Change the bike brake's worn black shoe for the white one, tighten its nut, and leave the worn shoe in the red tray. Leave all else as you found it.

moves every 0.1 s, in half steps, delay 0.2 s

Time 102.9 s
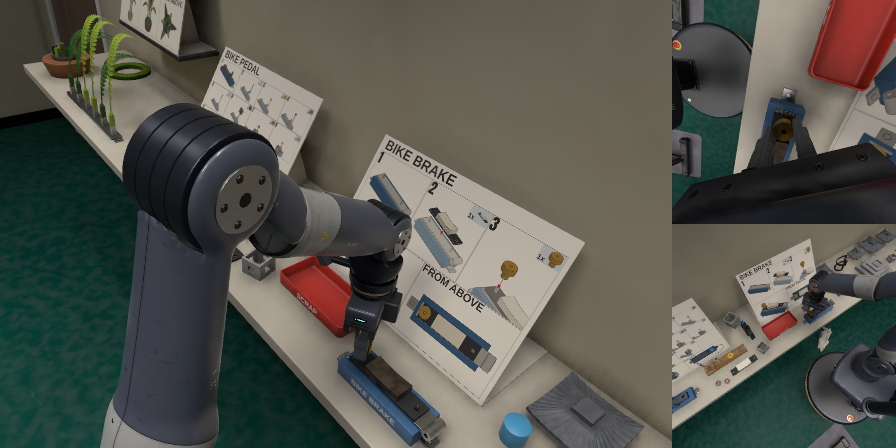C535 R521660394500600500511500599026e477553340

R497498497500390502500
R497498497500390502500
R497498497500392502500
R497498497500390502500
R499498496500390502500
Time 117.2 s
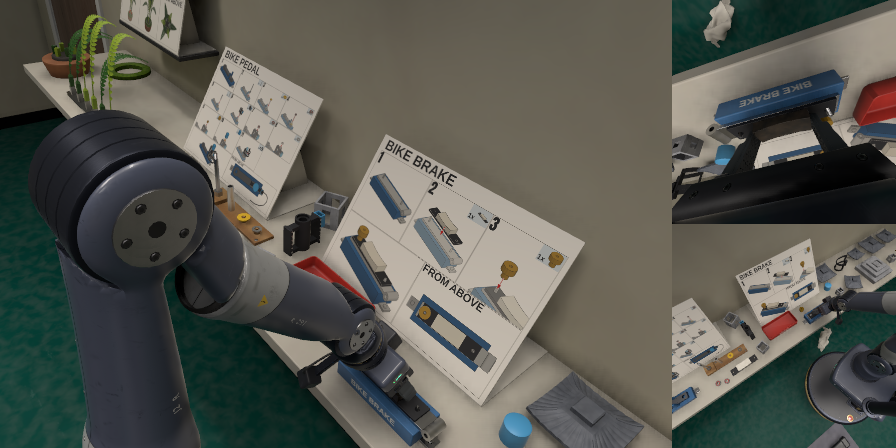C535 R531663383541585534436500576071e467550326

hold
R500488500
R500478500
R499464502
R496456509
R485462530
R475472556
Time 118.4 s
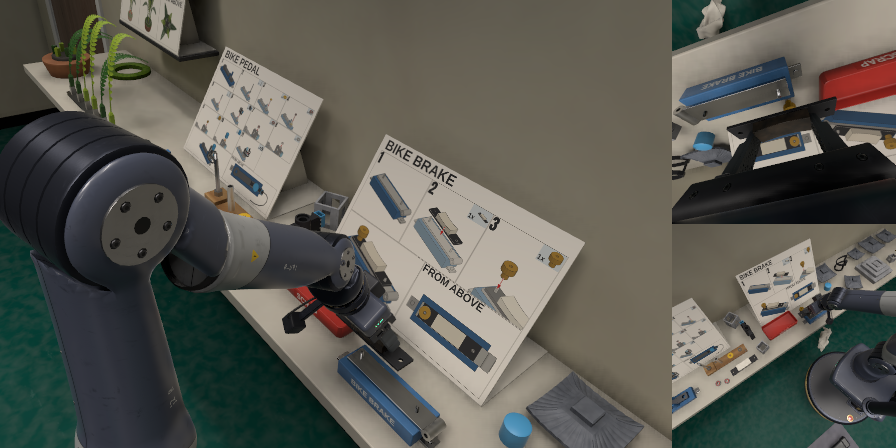C535 R523652402541585533436501577071e464550328

R453500596
R456502589
R462504579
R469512567
R477520549
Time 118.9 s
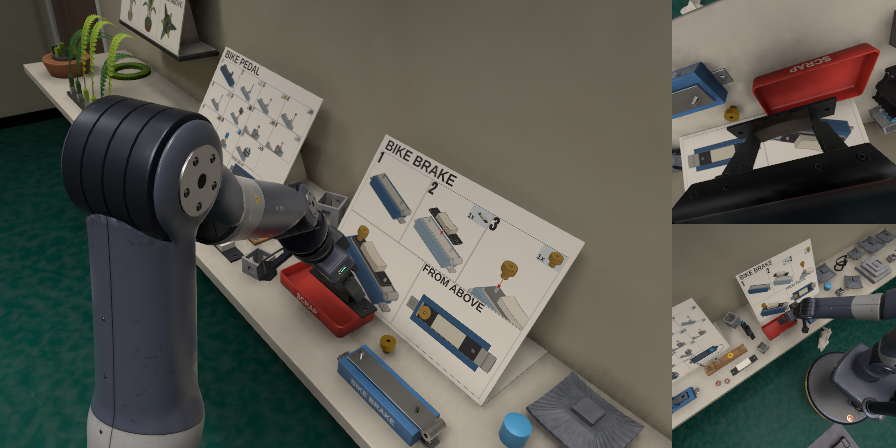C535 R511652427541585534436500577071e466553345

R488528526
R496528507
R500518498
hold
hold
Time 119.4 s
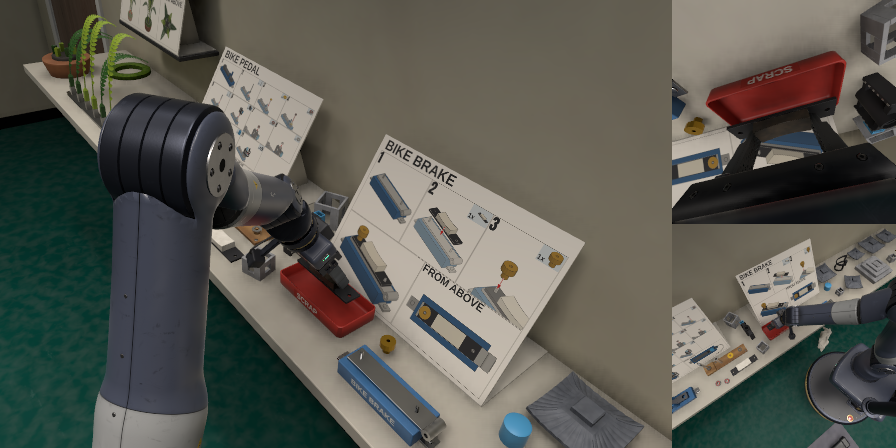C535 R506659437540585534436500576071e467556353

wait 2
R501510498
R502524500500502500500
R500534502
R499536502
R500534498
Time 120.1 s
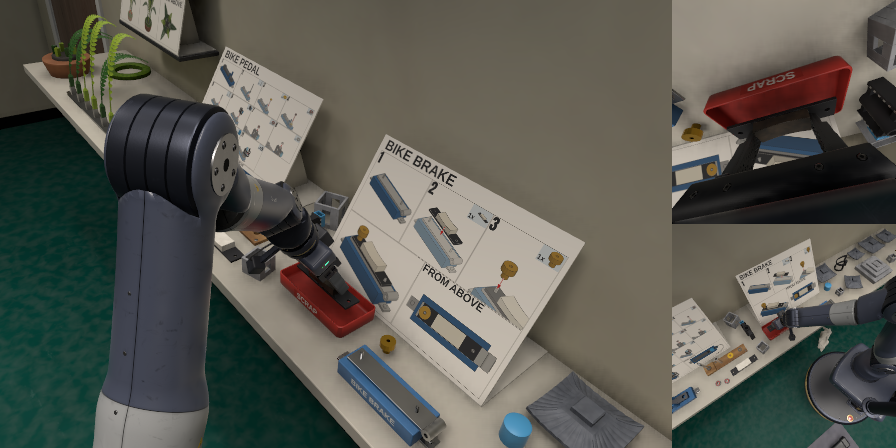C535 R507663437541585534436500577071e468558356

R500526498
R501520498
R500514498
hold
hold
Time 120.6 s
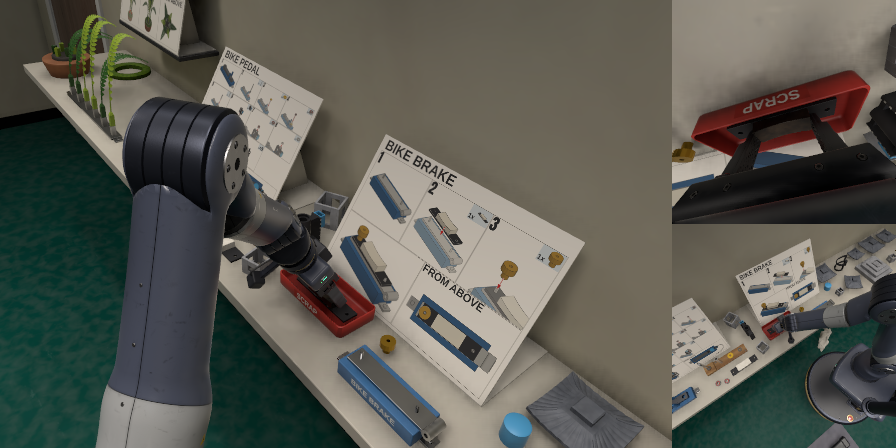C535 R506671437541585534436500577071e469560361

R501502498
hold
R500498498
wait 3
R502500500500500500513
hold
hold
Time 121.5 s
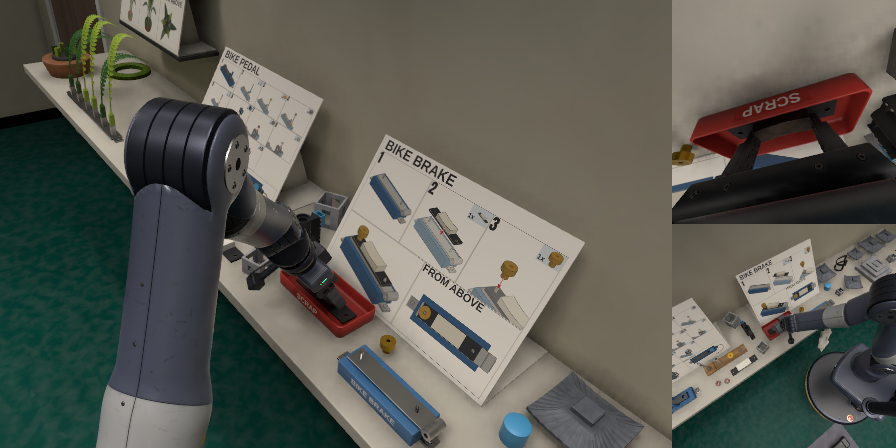C535 R506671437541585534436500577076e469560361

hold
hold
R500498498
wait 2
R501480498
R500458498
R492440502502500500500
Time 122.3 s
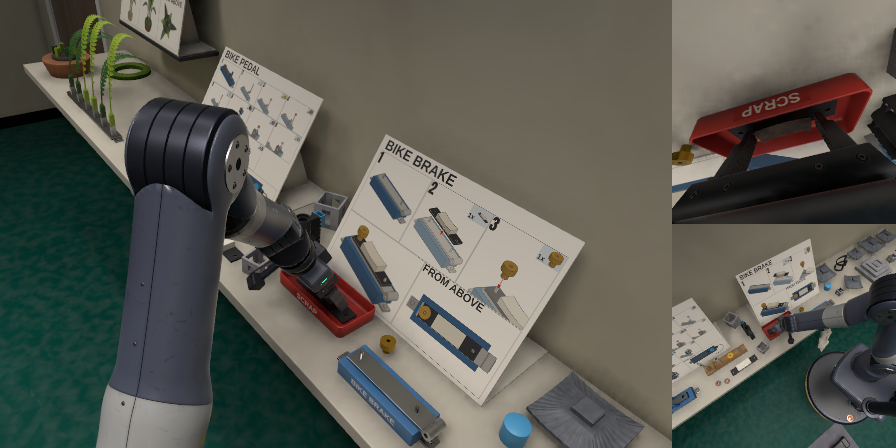C535 R506669437541585534436500577084e468560360

R479434507
R452448522
R424468535500498498503
R410486543501498498500
R405496542
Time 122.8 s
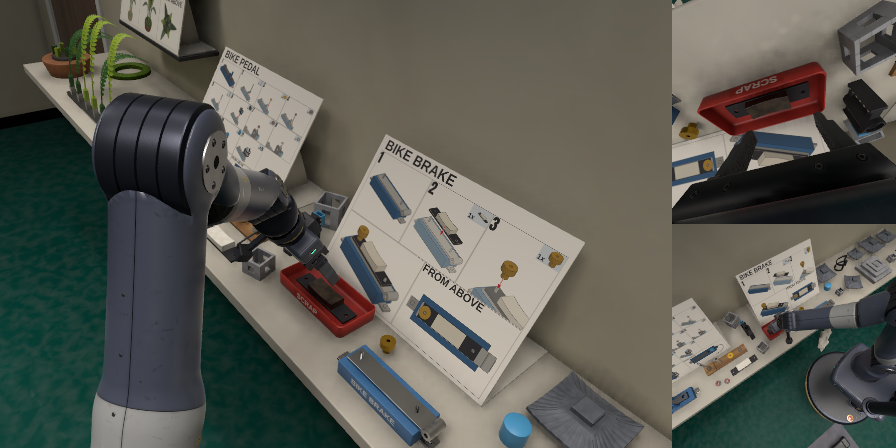C535 R496656442541584534436500577087e463557354

R405500542502500500500
R406500544501500498500
R406498544
R407498541504498499500
R405498542504498499500
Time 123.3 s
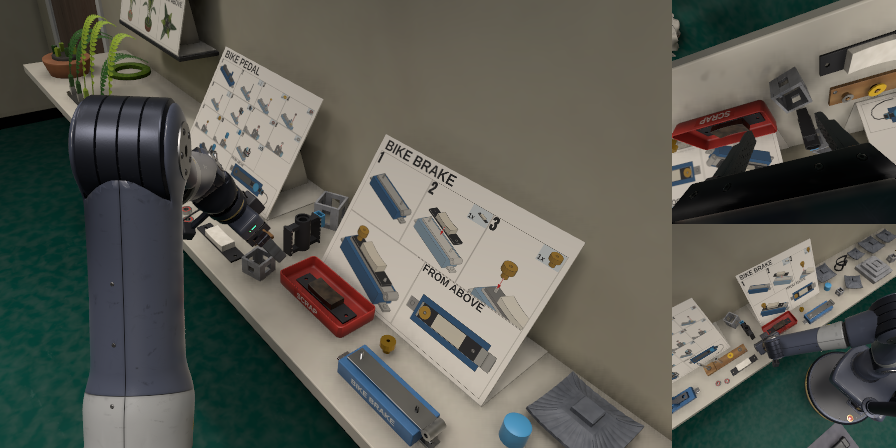C535 R471655454543583535436501577087e453561363

R408500543
R412502542
R419506540502498500500
R441516537
R467528533
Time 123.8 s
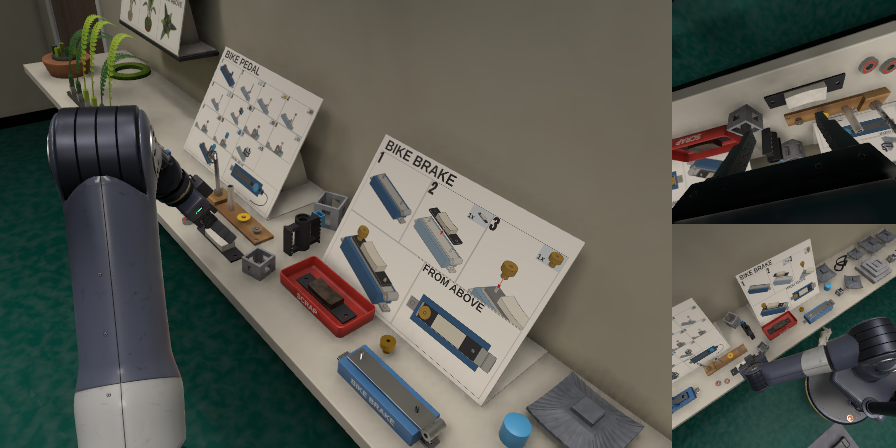C535 R446656466543582537435500576087e442569373

R494530524500500500500
R508526515
R510514506
hold
hold
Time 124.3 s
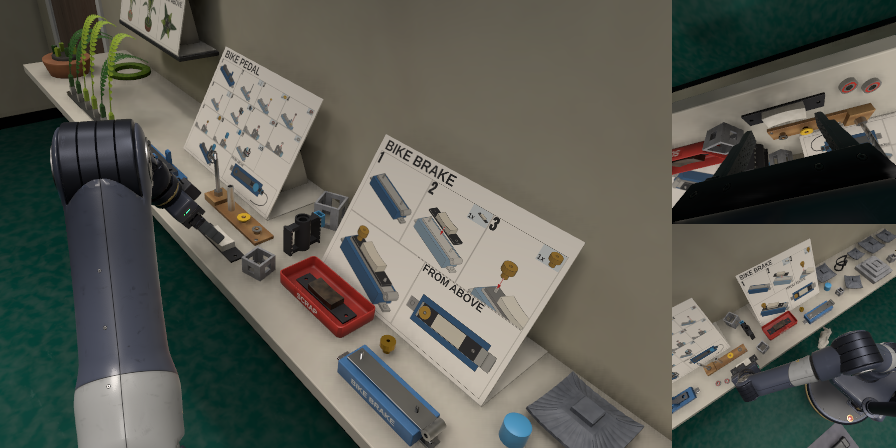C535 R443663473544582537435500576087e439575379

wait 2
R508508506499502502500
R516518515497502505497
R521528518495502505500
R520530516497500505500
R517530510
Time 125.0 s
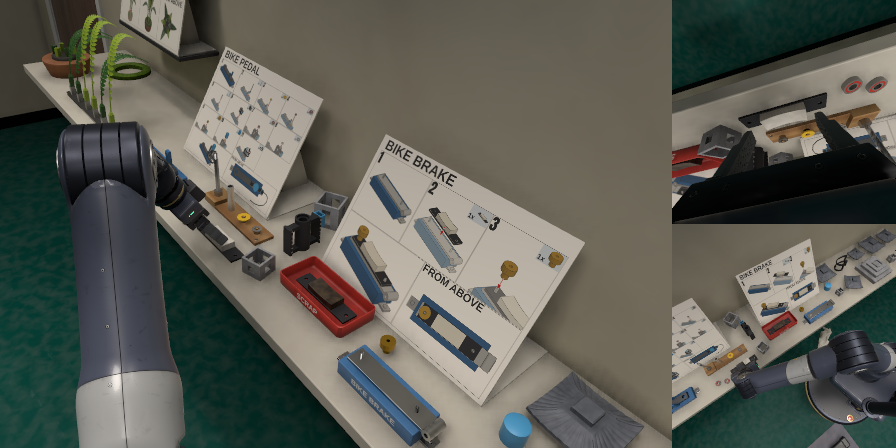C535 R445666475542583536436500577084e441578383

R512520507
R505510503500500500500
hold
hold
hold
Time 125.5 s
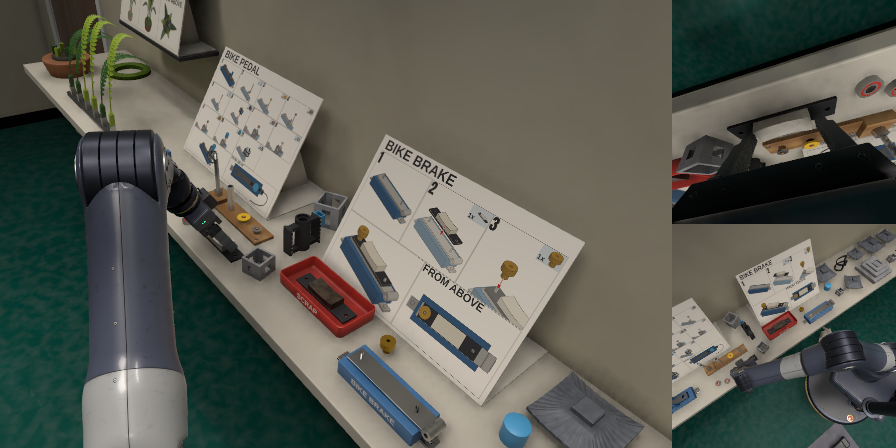C535 R448672477541585534436500577084e442581385

hold
R502498500500500500476
hold
hold
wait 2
R500498498
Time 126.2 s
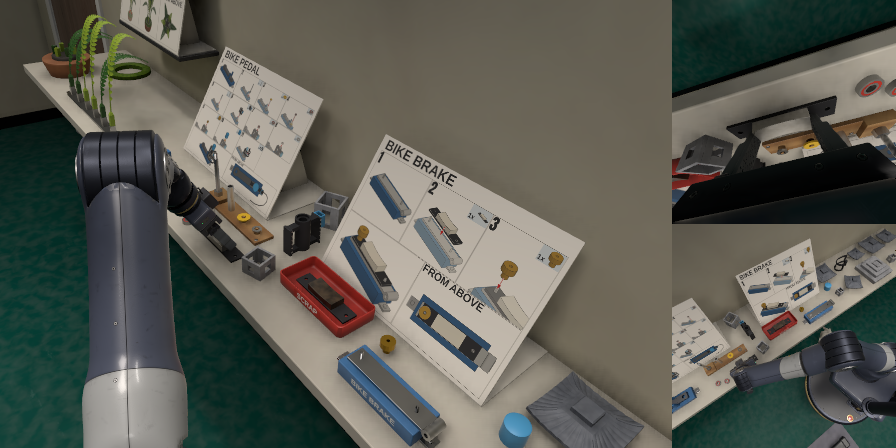C535 R448672477541585534436500577071e442581386

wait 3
R501482498
R501464498
R500446498
R503438495
R514432482
R531432466
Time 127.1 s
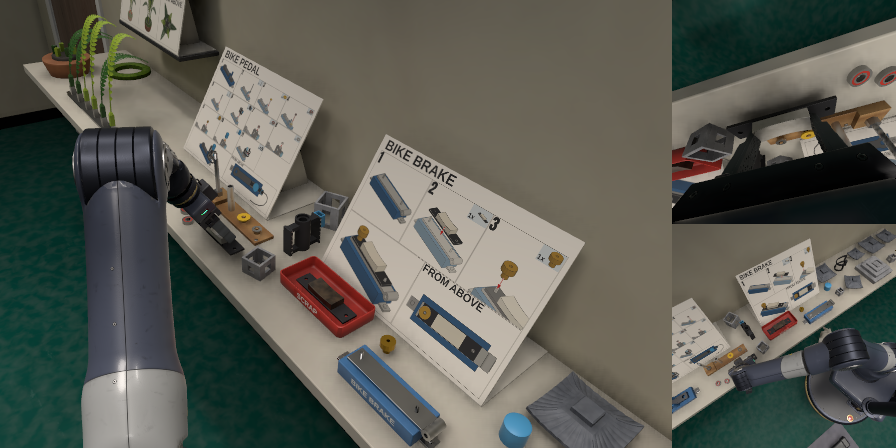C535 R448663477541585534436500577071e443577382

R552454442
R566480424
R574492416
R574496416
R575498418
